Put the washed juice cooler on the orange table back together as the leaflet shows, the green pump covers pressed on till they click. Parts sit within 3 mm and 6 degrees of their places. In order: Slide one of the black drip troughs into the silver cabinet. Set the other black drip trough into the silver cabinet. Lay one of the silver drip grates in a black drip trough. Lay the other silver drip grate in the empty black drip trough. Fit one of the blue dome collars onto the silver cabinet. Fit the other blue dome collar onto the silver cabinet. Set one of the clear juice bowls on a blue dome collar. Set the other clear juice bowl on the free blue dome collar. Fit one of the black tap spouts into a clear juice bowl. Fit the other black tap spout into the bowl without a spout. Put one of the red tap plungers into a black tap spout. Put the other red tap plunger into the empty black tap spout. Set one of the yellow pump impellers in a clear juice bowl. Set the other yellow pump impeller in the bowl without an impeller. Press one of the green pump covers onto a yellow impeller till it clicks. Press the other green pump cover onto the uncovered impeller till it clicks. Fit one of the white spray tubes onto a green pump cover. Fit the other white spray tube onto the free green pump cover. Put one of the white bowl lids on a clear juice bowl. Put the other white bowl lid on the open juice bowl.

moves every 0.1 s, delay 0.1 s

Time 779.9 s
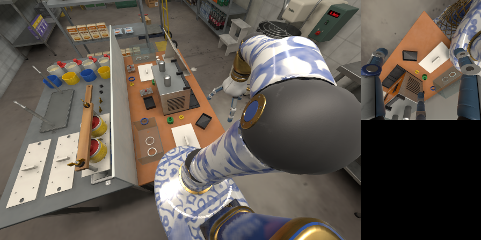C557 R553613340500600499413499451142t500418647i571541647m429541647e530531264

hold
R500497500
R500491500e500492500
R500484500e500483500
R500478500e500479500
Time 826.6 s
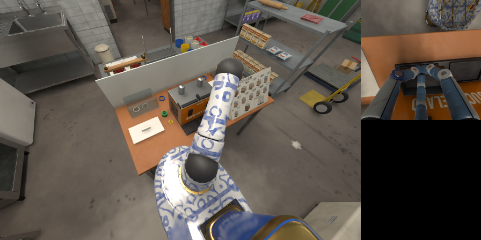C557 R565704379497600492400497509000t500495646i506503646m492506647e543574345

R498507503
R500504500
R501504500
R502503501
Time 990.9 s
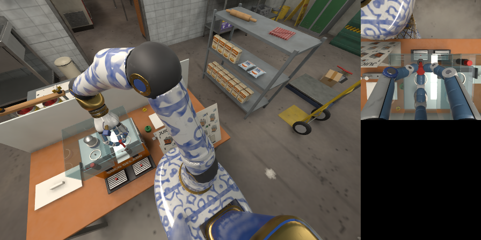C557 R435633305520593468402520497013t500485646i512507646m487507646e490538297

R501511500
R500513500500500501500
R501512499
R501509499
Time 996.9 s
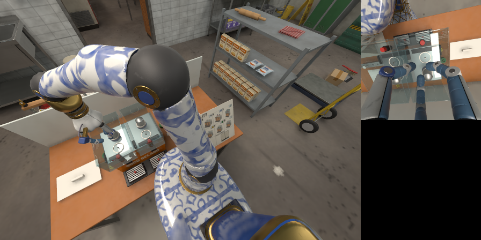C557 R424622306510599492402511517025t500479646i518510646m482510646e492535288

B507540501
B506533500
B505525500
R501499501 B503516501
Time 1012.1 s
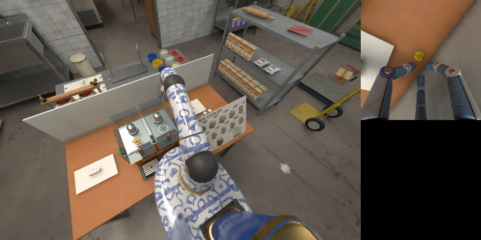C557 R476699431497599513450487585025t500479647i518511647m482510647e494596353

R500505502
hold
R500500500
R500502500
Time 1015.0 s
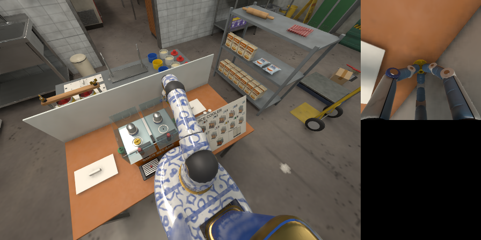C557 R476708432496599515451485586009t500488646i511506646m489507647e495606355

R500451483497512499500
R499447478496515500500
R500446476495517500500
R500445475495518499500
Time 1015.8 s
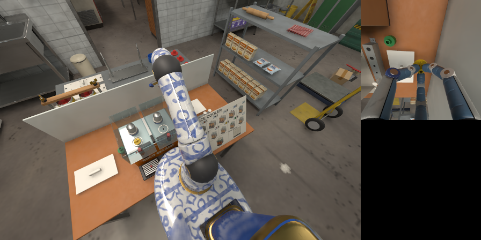C557 R476663413503600507496493600009t500488646i511506646m489507647e490567339

R500449469496519498500
R500450466496520497500
R500453464496520497500
R500455461496520497500i488496494m511492493
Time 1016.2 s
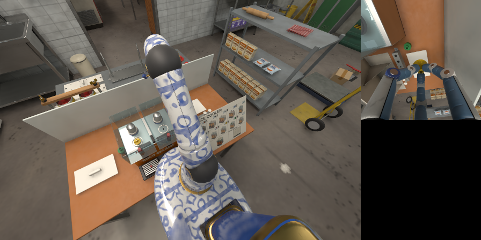C557 R476641399507600502524496597009t500488646i511506646m489507647e490553325

R500459457497520496500
R500463454497521496500
R500471449497521496500
R500480445497520496500
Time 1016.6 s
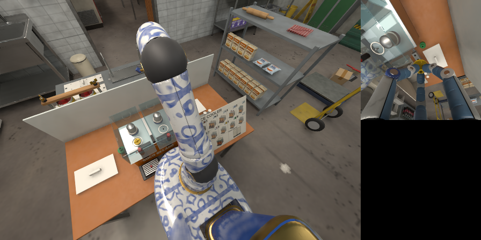C557 R476624380511599497552497585009t500488646i510506646m488506647e493542309

R500491443497519495500
R501500442497519495500
R500511444498521495500
R500522447498522494500
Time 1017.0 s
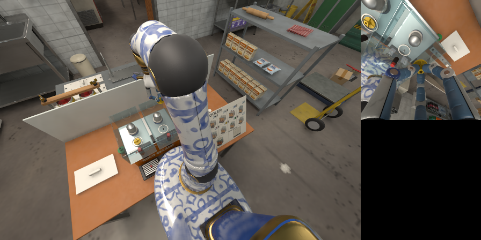C557 R476622355515598491574495567009t500488646i510506646m488506647e500534294

R500534458498522494500
R500541471499520494500
R501537484499515495500
R500527493499510497500
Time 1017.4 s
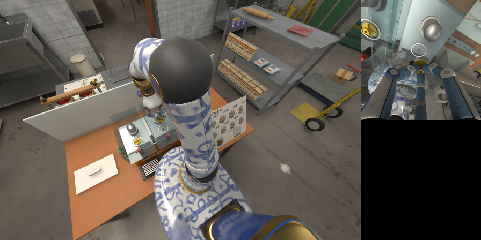C557 R477637338521597484590487541008t500488646i510506646m488506647e501533289

R500514498500505499500
Ri489495494
Rt500507497i491495495m510493494
Rt500506497i493496496m508494495
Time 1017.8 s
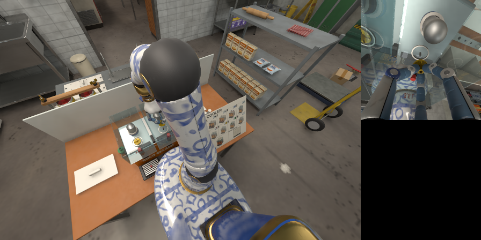C557 R477642337521596483593486535009t500488646i510506646m488506647e497534292

R500502500
R500509500499500500500t500506497i492497496e491503502
R500517501
R500521501499500500500
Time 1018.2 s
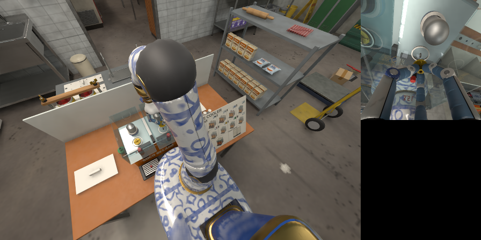C557 R477645337521596482593486535009t500488647i511506646m488506647e495535292

R501520500
R501513500t500508496i491496495m510494494
R500506500500500500500t500509496i490495495m511493494
R500503500m512493494
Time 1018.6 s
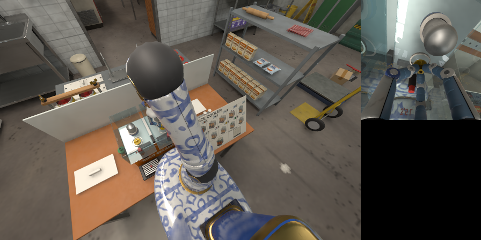C557 R477652337522596481593486535009t500488646i511506646m488506646e490537295

R500502500
R501501499i489495494
hold
R501500499
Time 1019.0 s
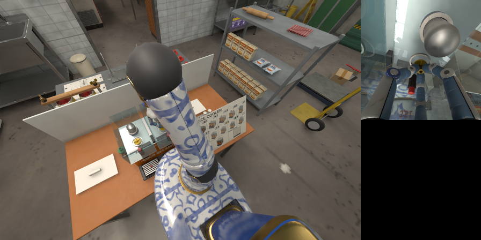C557 R477653337522596481593486535009t500488647i511506646m488506647e490537296

R501500498
R501500498503500502500
R501501498507500504500
R501501497508500505500
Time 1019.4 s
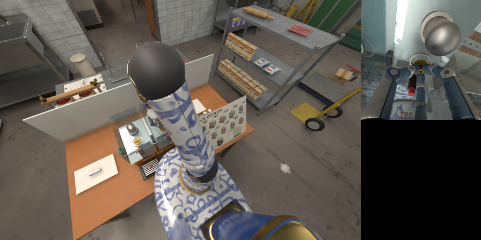C557 R477653336520597484593487534009t500488647i511506646m488506647e491537295

R501502498508500505500
R501506499508500504500
R501510499507500504500
R501507499504500502500
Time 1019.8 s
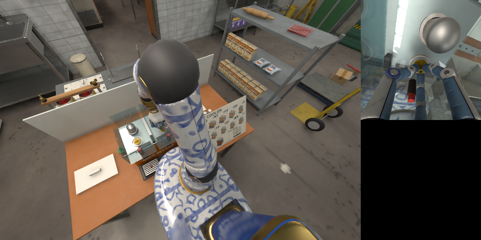C557 R477656336513599496594489533009t500488647i510506646m488506647e496534291

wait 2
Rt500507497i492496496m509494495
Rt500502499i497499499m503498499
Rt500499500i501500500m499500500
Rt500499500i501501500m499501500
R500501500t500498500i501501500m498501500
Rt500498500i502501500m498501500
Rt500494500i505503500m495503500
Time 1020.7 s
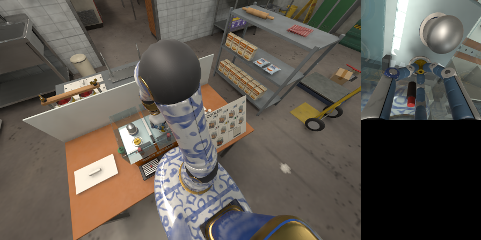C557 R478657336512599498594489533013t500486647i512507647m487507646e497534290

Rm494504500
Rm494504501
Rm495503501
Rm499501500
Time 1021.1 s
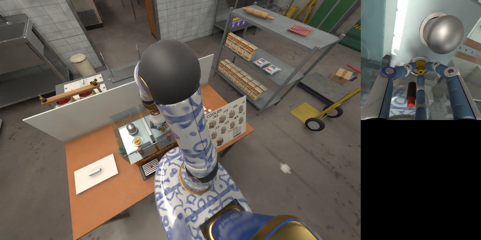C557 R478657336512599498594489533024t500480647i517509647m481511647e497534290

Rm501499500
Rm502499500
Rm502499500
hold
R500498500t500498500i502502500m499501500
R500488500t500494500i505504500m495503500
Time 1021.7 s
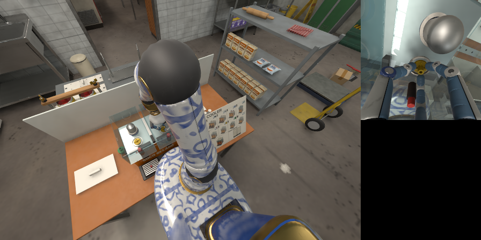C557 R478657336512599498594489533024t500480647i517510647m482510647e497534290

R500475500i505503500
R500461500
R500452502
R502446507500501500500
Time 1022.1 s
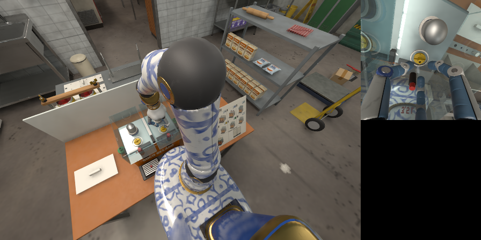C557 R477644336511599498594490533035t500475647i522513647m478513647e505531286

R503443513500503500500
R506447522500505501500
R508454532500507501500
R511466543501509502500
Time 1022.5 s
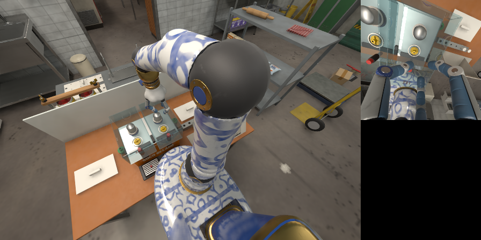C557 R479620344509600499596492528036t500474647i522513647m477513647e516530281

R513480552501510502500
R514498555501510503500
R514515554501510503500
R513532545501509502500
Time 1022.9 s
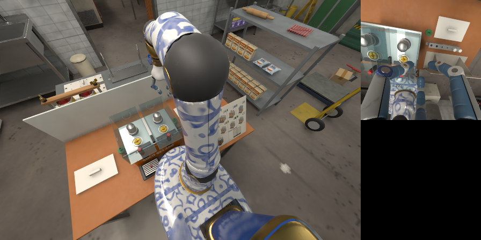C557 R485615365505600498599496513036t500474647i522513647m477513647e507532289

R511545536502507502500
R508553527502505502500
R505557519501504501500
R504559514501503501500
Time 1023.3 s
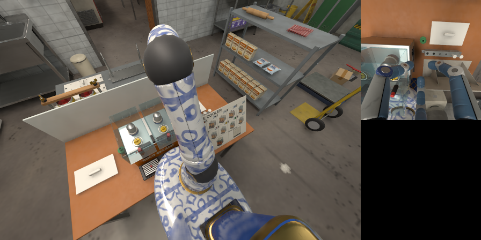C557 R489634380502600498600498503036t500474647i522513647m477513647e495538305

R503559510502502501500
R503560506
R502561503501501501500
R501561502
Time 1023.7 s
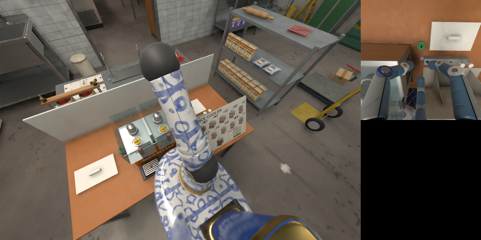C557 R490660384501600499600499500036t500474647i522513647m477513647e489548318

R501560501
R501558500
R501555499
R501543499
